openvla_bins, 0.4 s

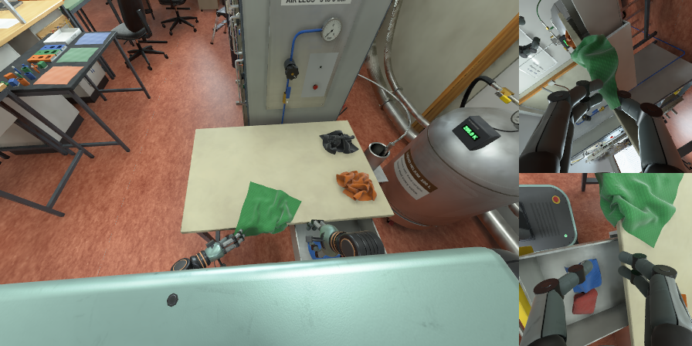R 190 228 639, -20 23 95, 4 -97 24, 36, tips 0 -27 145, 12 26 147, -12 26 147. L -82 253 734, 77 -40 50, -49 13 86, 6, tips 0 11 146, 12 -12 147, -12 -11 147. Base. Head -4 58. Camera 1531, 0 -53 -85

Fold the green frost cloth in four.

128 128 128 128 128 128 74 128 128 128 128 128 128 128 128 128 125 129 132 128 128 128 0 128 123 128 128 133 128 128 132 128 128 128 128 128 128
